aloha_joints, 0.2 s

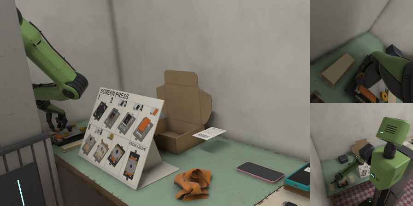R joints -21 34 110 -94 102, 289 -409 49, 0 8 -100, -3 -100 -8, 14, tips 16 31 124, 24 57 125, 6 63 124, -10 40 63. Torso joints 788. Base. Camera -1096 345 528, 66 -70 -26, -74 -66 -10
[-0.361, 0.590, 1.920, -1.637, 1.789, 0.15, 0.016, 0.031, 0.124, 0.024, 0.057, 0.125, 0.006, 0.063, 0.124, -0.010, 0.040, 0.063, 0.788, 0.000, 0.000, 0.000]

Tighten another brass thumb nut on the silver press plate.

[-0.362, 0.588, 1.921, -1.641, 1.796, 0.00, 0.018, 0.057, 0.113, 0.021, 0.040, 0.119, 0.005, 0.050, 0.119, -0.010, 0.040, 0.060, 0.788, 0.000, 0.000, 0.000]
